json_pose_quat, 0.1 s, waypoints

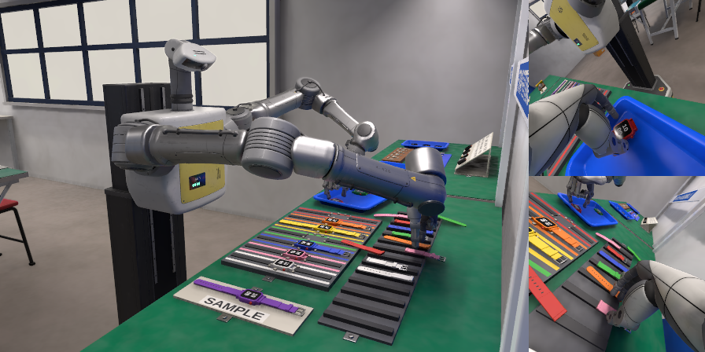R 721 66 37, -1 1 -100, 0 100 1, 29, tips 15 28 135, 26 73 136, 7 73 135, -11 44 71. L 401 392 25, 0 0 -100, 56 83 0, 28, tips 14 -20 135, 16 -81 135, 7 -47 80, -11 -44 72. Base. Camera 850 -956 444, -47 85 -24, 88 48 -1
{"right": {"position": [0.721, 0.066, 0.037], "rotation": [0.004, 0.000, -1.000, -0.003], "gripper": 0.029, "thumb": [0.015, 0.028, 0.135], "index": [0.026, 0.073, 0.136], "middle": [0.007, 0.073, 0.135], "ring": [-0.011, 0.044, 0.071]}, "left": {"position": [0.401, 0.392, 0.025], "rotation": [0.001, 0.293, 0.956, 0.000], "gripper": 0.028, "thumb": [0.014, -0.020, 0.135], "index": [0.016, -0.081, 0.135], "middle": [0.007, -0.047, 0.080], "ring": [-0.011, -0.044, 0.072]}, "base": [0.000, 0.000, 0.000]}

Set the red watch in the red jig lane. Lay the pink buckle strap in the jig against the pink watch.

{"right": {"position": [0.726, 0.064, 0.031], "rotation": [0.000, -0.001, -1.000, 0.000], "thumb": [0.014, 0.028, 0.135]}, "left": {"rotation": [-0.002, 0.289, 0.957, 0.000], "thumb": [0.013, -0.020, 0.135], "index": [0.016, -0.082, 0.135], "middle": [0.006, -0.047, 0.080], "ring": [-0.011, -0.043, 0.071]}}
